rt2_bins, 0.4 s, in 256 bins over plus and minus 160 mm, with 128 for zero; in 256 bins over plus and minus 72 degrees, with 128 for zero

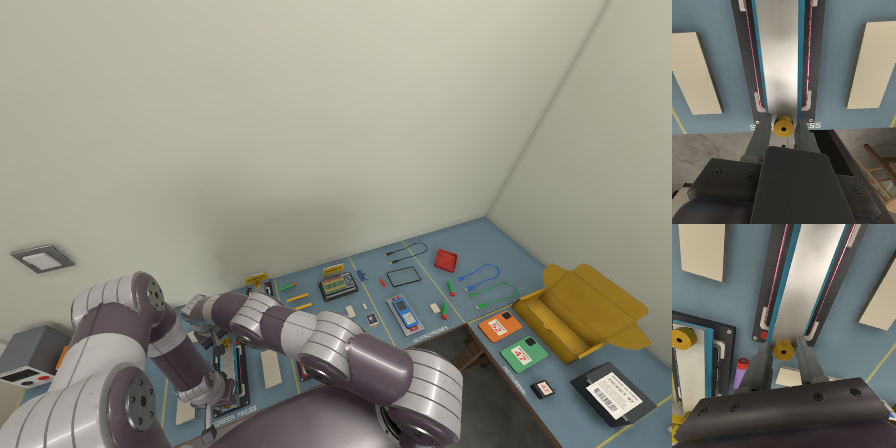R 436 216 51, 0 0 -100, -46 89 0, 35. L 263 213 49, 0 0 -100, -21 -98 0, 35. Base. Camera 21 -25 889, 68 -24 -69, -33 -94 0

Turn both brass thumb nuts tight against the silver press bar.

0 128 128 128 128 129 213 160 128 128 128 128 128 214 161 128 128 128
